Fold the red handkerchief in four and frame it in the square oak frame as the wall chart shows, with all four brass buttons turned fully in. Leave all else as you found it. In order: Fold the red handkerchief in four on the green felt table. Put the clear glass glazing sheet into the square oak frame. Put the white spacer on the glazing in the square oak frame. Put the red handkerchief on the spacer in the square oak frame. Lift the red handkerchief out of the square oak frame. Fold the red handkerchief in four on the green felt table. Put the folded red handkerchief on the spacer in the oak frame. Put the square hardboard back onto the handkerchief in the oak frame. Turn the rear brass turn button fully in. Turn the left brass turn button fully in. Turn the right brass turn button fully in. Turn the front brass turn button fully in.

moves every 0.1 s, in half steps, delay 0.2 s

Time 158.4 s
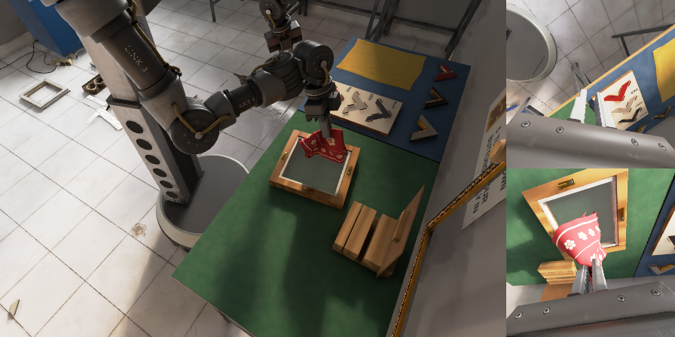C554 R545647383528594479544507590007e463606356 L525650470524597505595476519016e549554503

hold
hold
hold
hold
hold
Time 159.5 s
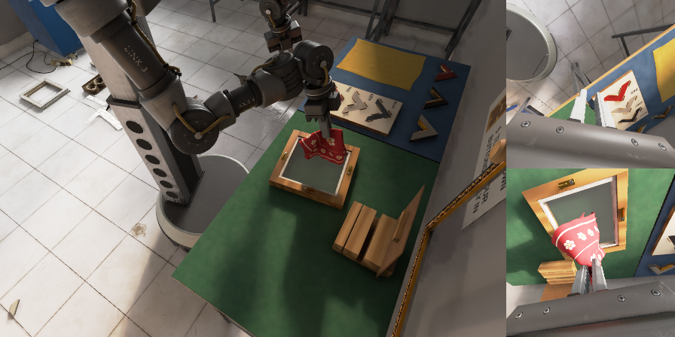C554 R545647383528594479544507590007e463606356 L525650470524597505595476519016e549554503

R497512524503498505500
R497522545504498511500
R497528554505500513500
R499528548505502513500
R497532524506500511500
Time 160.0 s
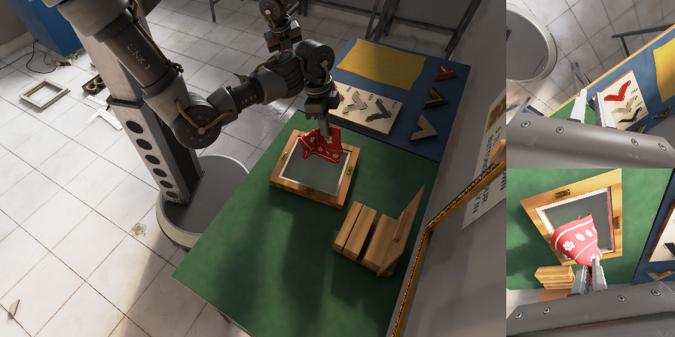C554 R545651390522596482543507590007e465606363 L525650470524597505595476519016e549554503

R494532501507498508500
R489530481507498505500
R488524470510498501500
R488526466512498500500
R488528466512498500500
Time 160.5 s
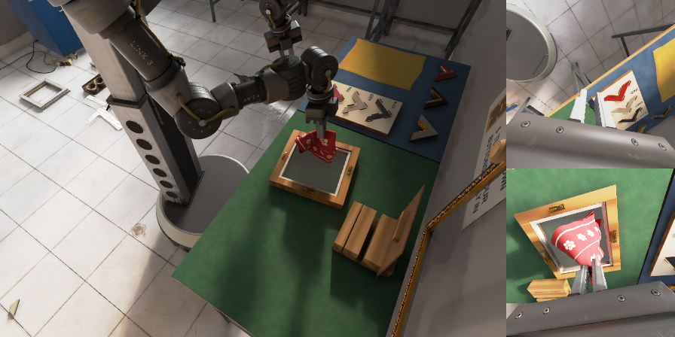C554 R543658390516598488542504591007e463607368 L525650469524597505595476519016e549554503

R490532469510500501500
R493534470510500501500
R494536472510498501500
R495536471508498502500
R496536472508498502500
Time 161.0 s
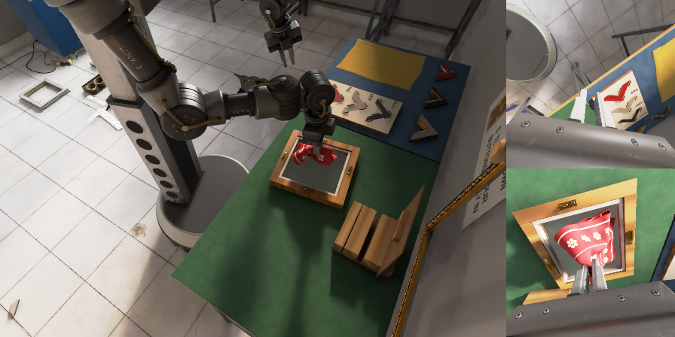C554 R541667382515599498541496591007e456609371 L525650470524597505595476519016e549554503

R502536474509500504500
R504534477512500505500
R506534478512500505500
R506534481511500503500
R506530481509500504500
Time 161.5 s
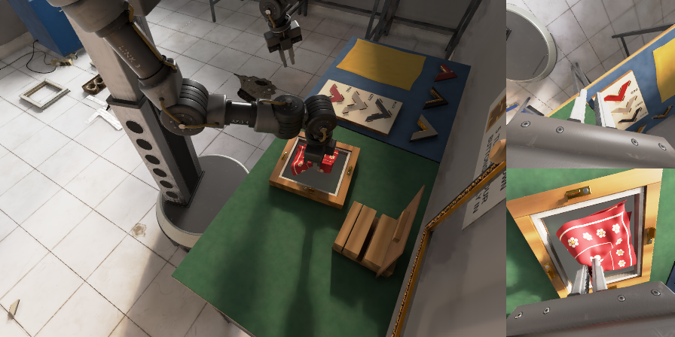C554 R541675376511599506540490591007e458609373 L525650470524597505595476519016e549554503

R504518486
R502508495
R500500500500500500500
hold
hold
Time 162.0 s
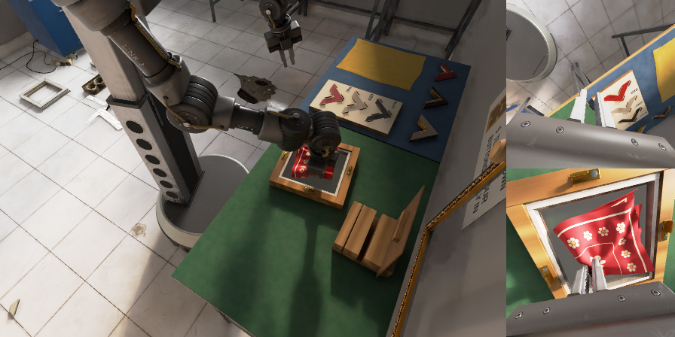C554 R542680373509599511541486590007e462607373 L525650470524597505595476519016e549554503

R505500497500502500500
R509500495500506500500
R512500493500508500500
R511500494500506500500
R507500496
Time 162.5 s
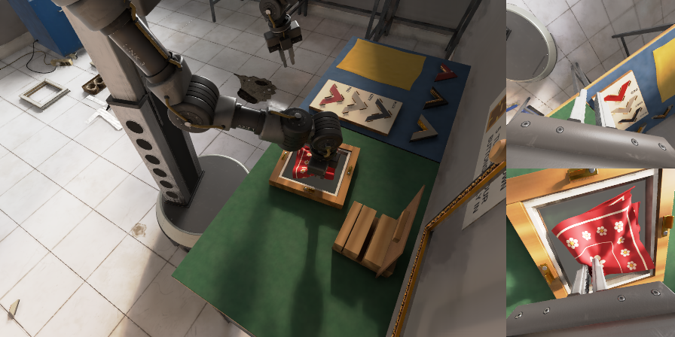C554 R543680373509599511543486589007e463607373 L525650470524597505595476519016e549554503

R504500498500502500500
hold
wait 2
R500498500500500500510
R500496500500500500509
R498496501
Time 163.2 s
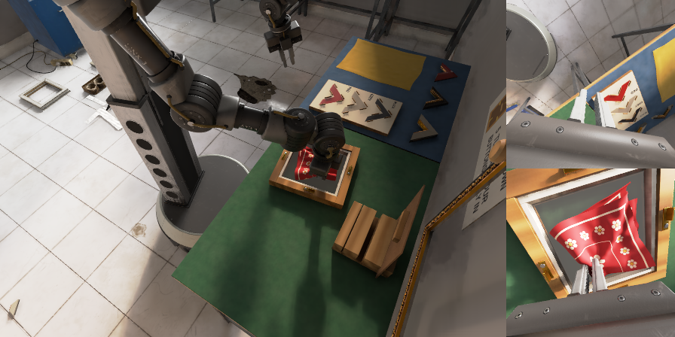C554 R545680372509599511545486588007e465606373 L525650470524597505595476519016e549554503

R498492501
R499472498
R498448496498498496515
R496438489492494486500
R491438480484488475537
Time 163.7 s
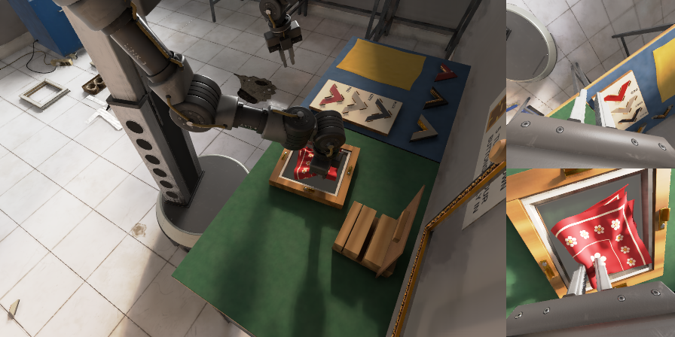C554 R545676372510599510545486588016e463607374 L525650470524597505595476519016e549554503

R490440465477484462500
R494440455472480454526
R507446442472480449500
R524452430473480446518
R542460418477482444500
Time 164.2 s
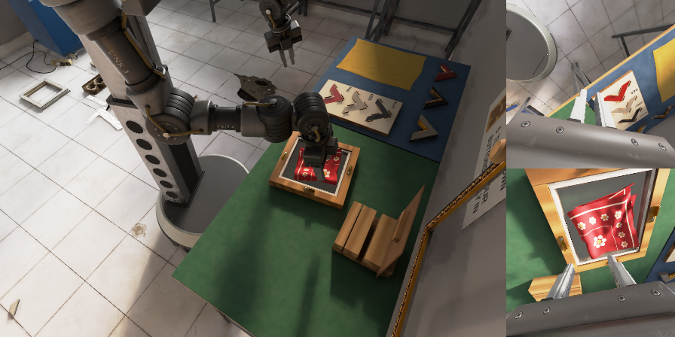C554 R543660364537593496530491595071e444612362 L525650470524597505595476519016e549554503

R551464410478484443516
R556466410480490447500
R553470414478496448504
R549476423480506451500
R546484429482518455500
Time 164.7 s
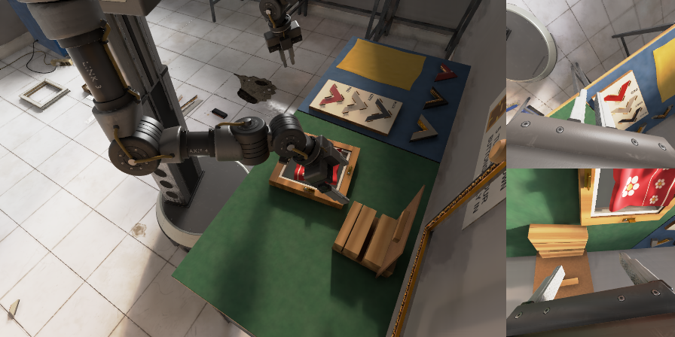C554 R555651343575564488516500599104e436610344 L525650470524597505595476519016e549554503

R543492438486530458500
R537500443487540459500
R535504447490546460500
R530506454491544466500
R518504474493528479500
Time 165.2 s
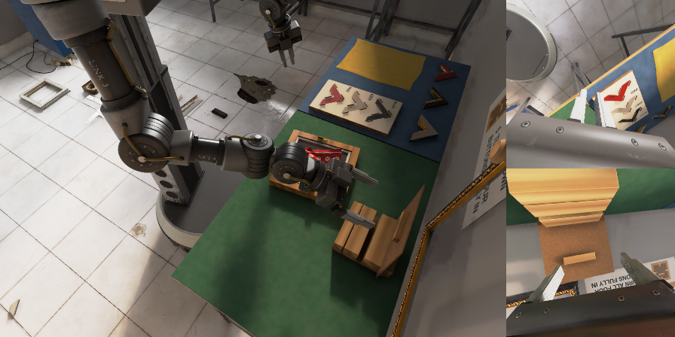C554 R566648327588530463538503592104e446611355 L525650470524597505595476519016e549554503

hold
R498500496499504498500
hold
hold
L509504454491498500508
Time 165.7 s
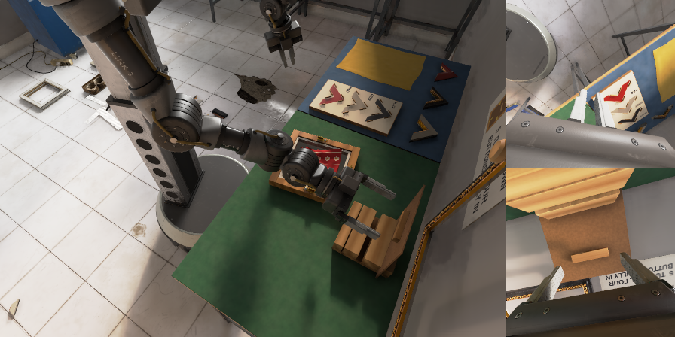C554 R569649322583517447553500585104e455610362 L525650470524597505595476519016e549554503

L518506408480496502516
L523506383476494502500
L523506383476494502521e497508474
L522506381476494502500e498510471
L523506383473496501508e494514472
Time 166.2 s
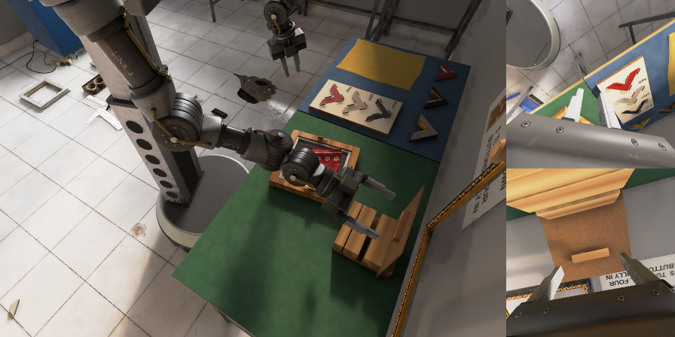C554 R569649322583517447553500585104e455610362 L528651452523597494594479525039e548556499

L523506383473496501500
L524504385473494501509
L523504383474494503500e488518461
L523506383476494502508
R500500500 L522510386478496501500
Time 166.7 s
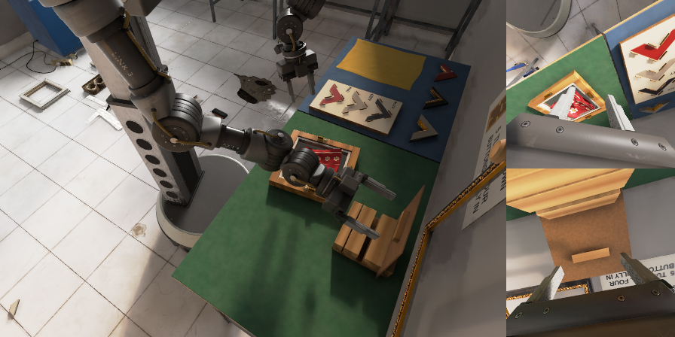C554 R569649322583517447553500585104e455610362 L534652423523594474593487534058e546560490

L521518395481496503500
L519534405487496505500e475526441
L518550415494498506500e468528429
L515562423499498507500e459532420
L515566431502498508500e449534419
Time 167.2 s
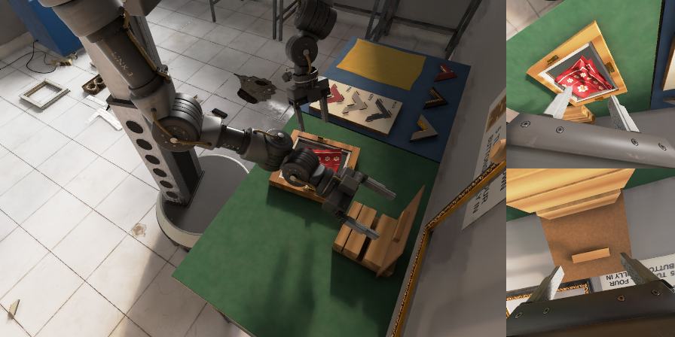C554 R569649322583517447553500585104e455610362 L540658396521590461592495539066e540566475

L511558449501500506500e453528430
L505550468502500504500
L502544487
L500542496
L501540502
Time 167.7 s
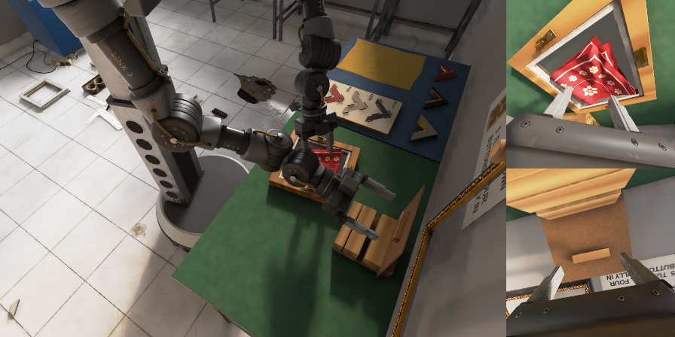C554 R569649322583517447553500584104e455610362 L542673382516591463592500539066e529574459

L500536500
L501522502500506500500
L499508498500512500500
L500500500500514500500
L498500501500514500500
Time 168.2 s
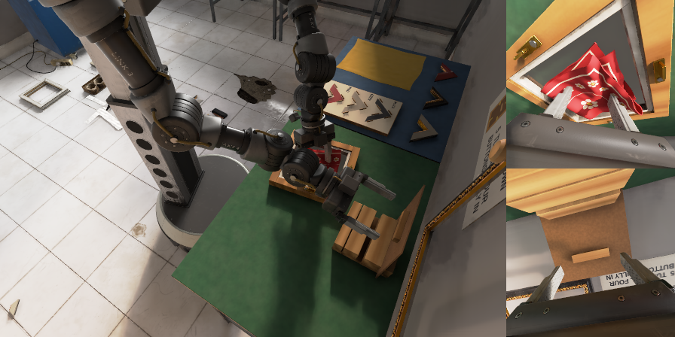C554 R569649322583517447553500585104e455610362 L543681382515591462593500537066e524577456

L499500503500514500500
L501500502500514500500
L501500502
L500500500500504500500
hold
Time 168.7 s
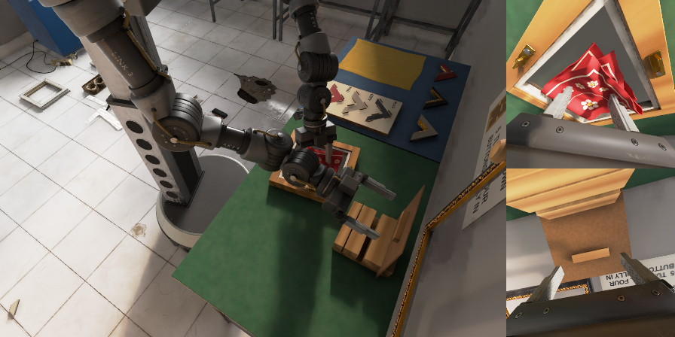C554 R569649322583517447553500585104e455610362 L542681382510591461597500525066e525577456

hold
R502500499 L500496500
R511502494 L500472500
R520504487 L502448504500500500493e542464523
R527504483 L507440517504506498494
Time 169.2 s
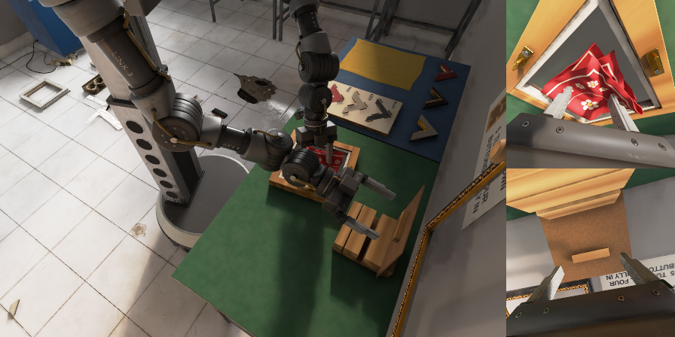C554 R569649322583517447553500585104e456609362 L542680382510591461597500524066e526576457

R528506485500502500500 L513450536508512498479
R528506485 L523462563513522495500
R526504486500500500460 L533472587519530492470
R517502489500500500460 L539478604522534490500e548446542
R504500495500500500460 L540478606525536491469
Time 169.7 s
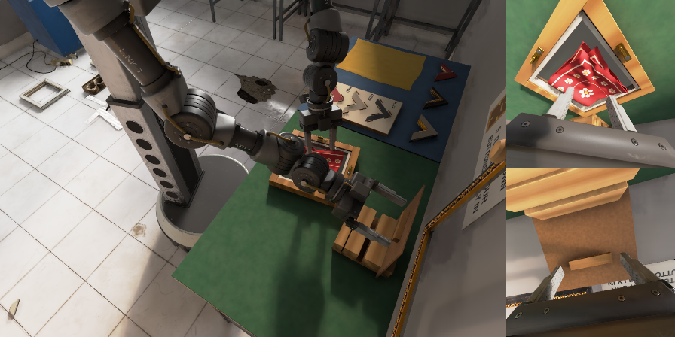C554 R576650318583517446554500584104e466605361 L546668391509593466599495514054e539564467

R497500499501500502464 L540478606525536491500
L540476608525536491482
R500500500 L539476609523536492500
L536480599521534493500e521468548
L524488565515522494500
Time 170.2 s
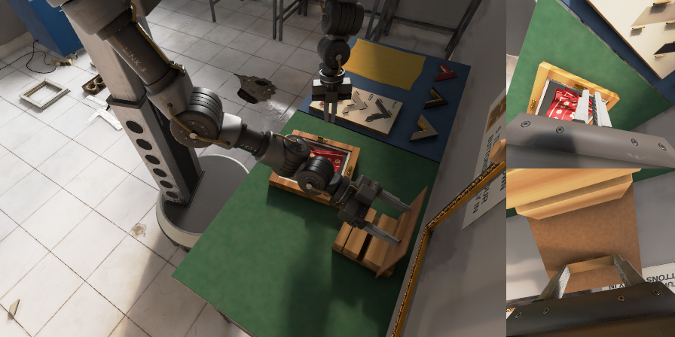C554 R577651317583517447554500584079e467605361 L556662418509598482597487481000e548551478

L510494527
hold
hold
hold
hold
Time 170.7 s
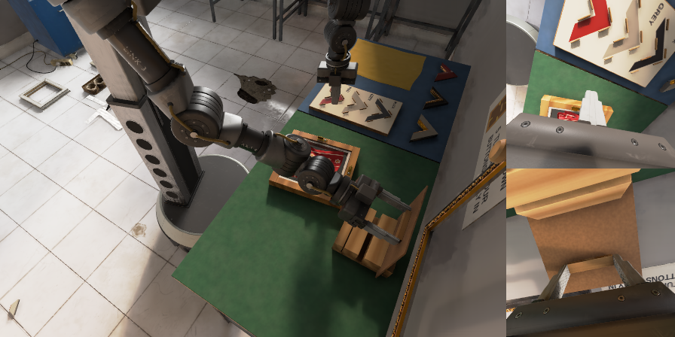C554 R578651317583518447554500584079e467605361 L560659429511599489593486467000e550549482

hold
hold
hold
hold
hold
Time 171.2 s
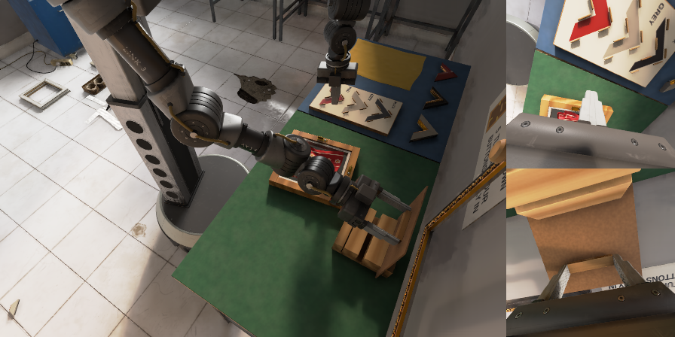C554 R578651317583518447554500584079e467605361 L560660429511599490594486467000e550549482

R501478502
R501456502
R498442501
R496446502
R489458508505500504500
R482470517509500513500
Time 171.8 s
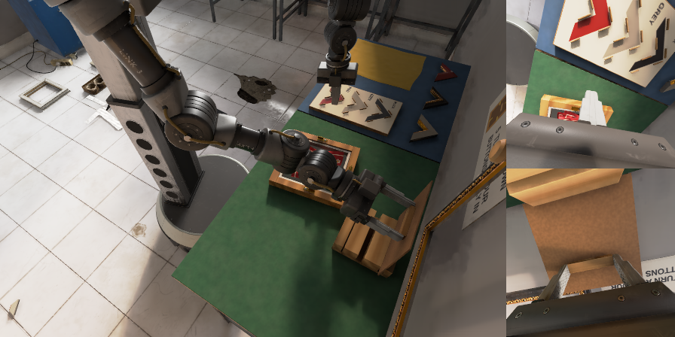C554 R578642317583518447554500584079e461607359 L560660429511599490594486467000e550549482

R479486525513496520500e465510490
R483496532516492525500
R483506536520488528500
R488508541521486530500
R490512540520488528500
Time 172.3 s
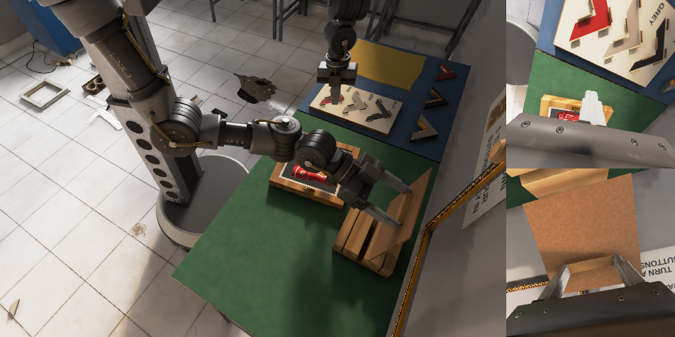C554 R573638323580536453551500586079e454609357 L560660429511599490594486467000e550549482

R492512539520488528500
R490514540520488528500
R488512541519486531500 L500500500
R485514544520486532500
R484514545520488532500
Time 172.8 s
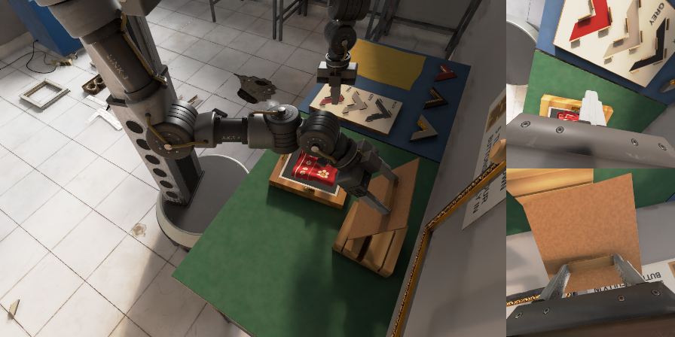C554 R570641333572563470542496591079e454609357 L560660429511599490594486467000e550549482

R483514548519490531500
R482516551519492531500
R481518549516494530500
R480518547514496529500
R478520548510496527500
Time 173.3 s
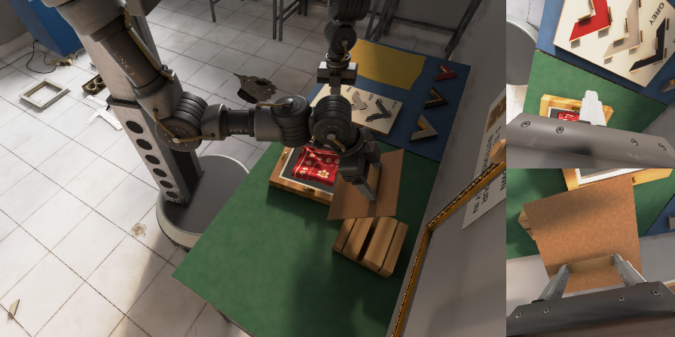C554 R566645344556582486535492593079e459608362 L560660429511599490594486467000e550549482

R477522546509498525500
R477520546506500524500
R477522549504502525500
R472530556502504529500
R468534563503506530500
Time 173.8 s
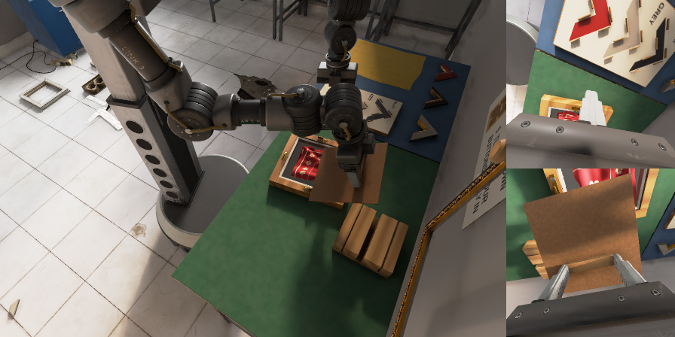C554 R560650357533594496535492593079e465606367 L560660429511599490594486467000e550549482

R466534567501506531500
R467536568502504533500
R470536562504504532500
R477536549506504531500
R486540528509502529500
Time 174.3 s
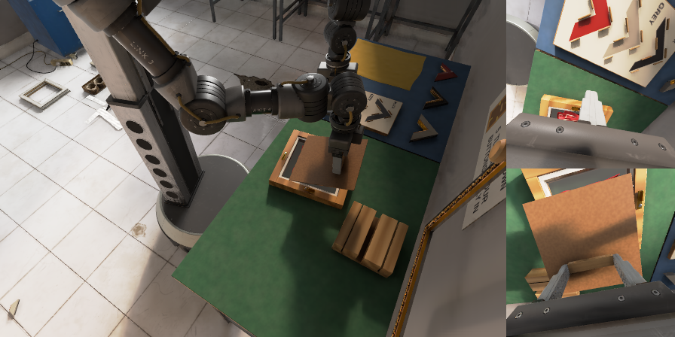C554 R552659373507600496540501591079e472603371 L560660429511599490594486467000e550549482

R495540512510500527500
R499526503508500519500
R501508502504500507500
hold
hold
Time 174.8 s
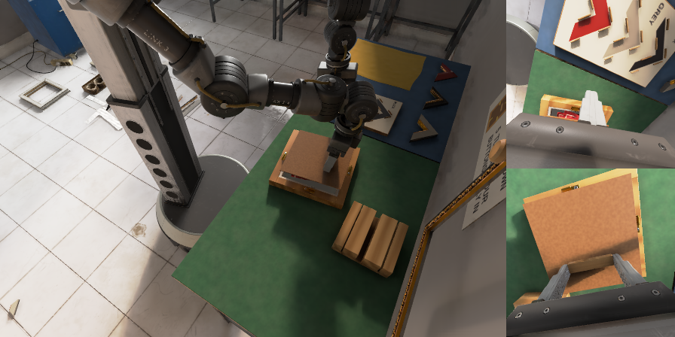C554 R550668378486599502541504591079e482597375 L560660429511599490594486467000e550549482

hold
hold
R498508501
R496516500497500499500
R496518500
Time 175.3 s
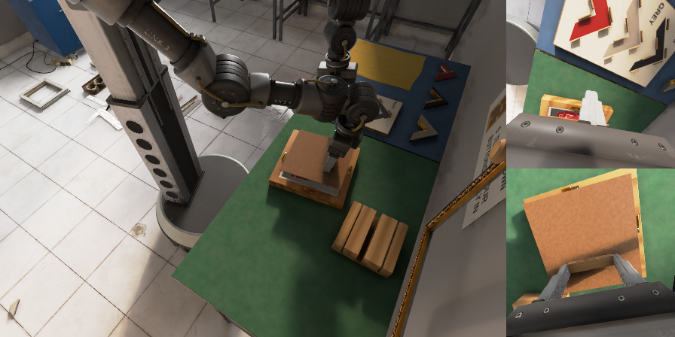C554 R550668378485599503541504591079e482597375 L560660429511599490594486467000e550549482

R496516500498500496500
R498516501
R498516501
R503514501
R501514502
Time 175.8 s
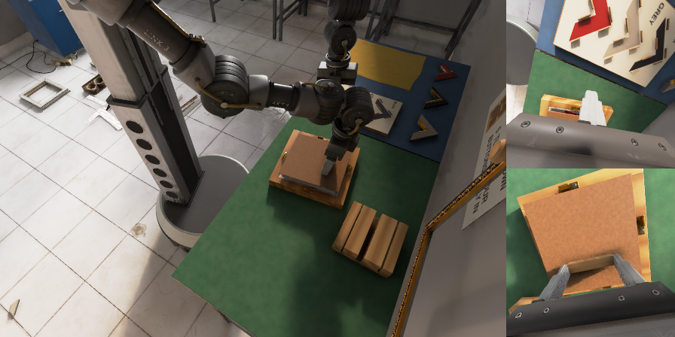C554 R549673378487599501541504591079e482597375 L560660429511599490594486467000e550549482

R499508503
R496502505
R495500507
R495500507
R496504505502498504500
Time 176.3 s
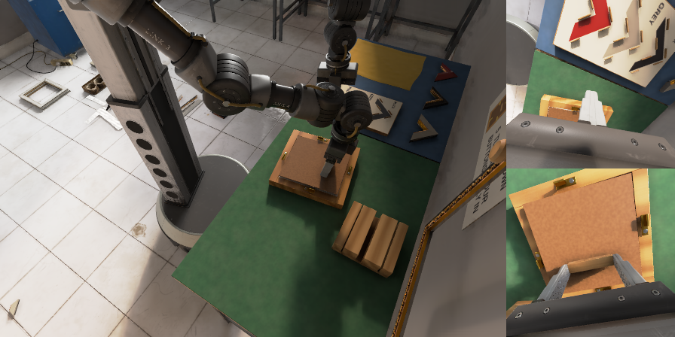C554 R549675379487599501541504591079e482597376 L560660429511599490594486467000e550549482

R496510502506500506500
R500512500507500505500
R500512500507500505500
R500508500
R500506500
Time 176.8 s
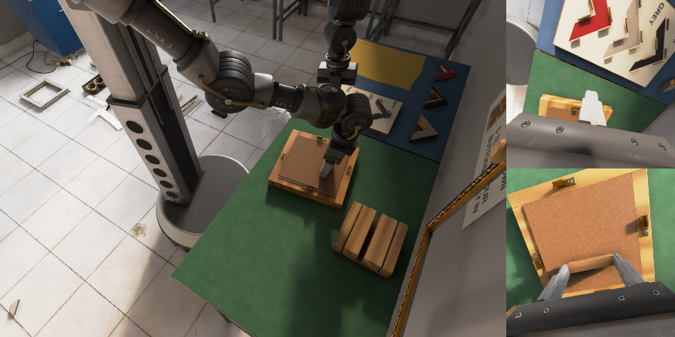C554 R549677379484599505541502591079e485594376 L560660429511599490594486467000e550549482

R500504500500500500500
hold
hold
hold
R499506498500500500514
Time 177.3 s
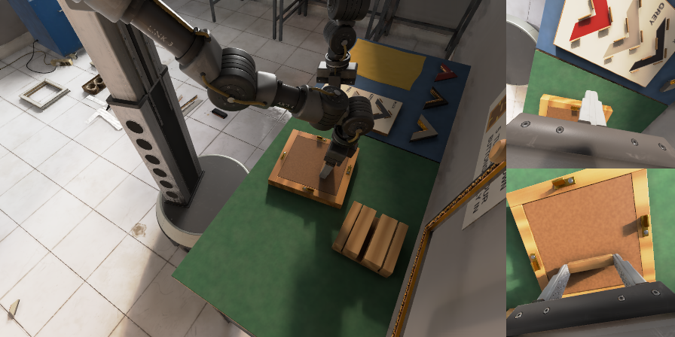C554 R549677379484598506541501591079e486594376 L560660429511599490594486467000e550549482

hold
hold
hold
R500486500 L496502497
R500464500 L489504492503502501500
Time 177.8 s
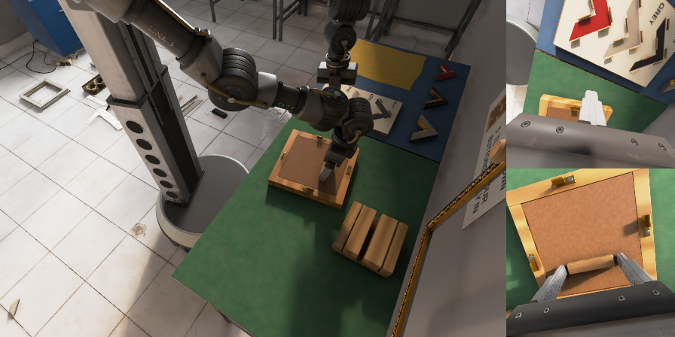C554 R549678379483598506541501591093e486594376 L560660429511599490594486467000e550549482

R513458500497500495500 L483508486503504501500
R538474498495500487500 L481508483503504501500
R553490496493500483477 L484510484504504500500
R553500496493500483500 L484508484504504500500
R544504497494500485460 L485510485503504501500
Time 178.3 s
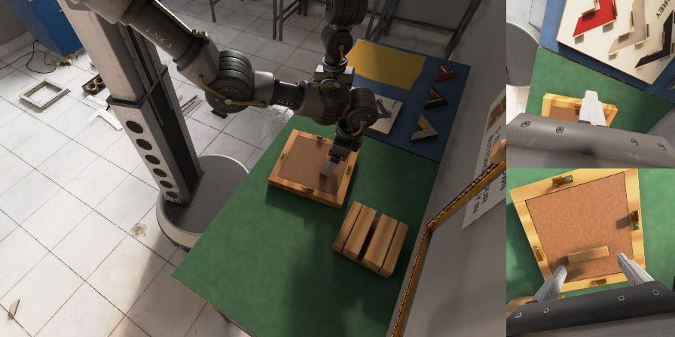C554 R555671379491600503541501591089e486594376 L556661426510599492593488465000e548551477

R539502497494500485472 L482508485502504499500
R538500498494500485463 L482508485504504498500
R538502498494500485500 L481508485504504500500
R537504496494500485467 L482510485503504501500
R539502497494500485500 L485510485503504501500
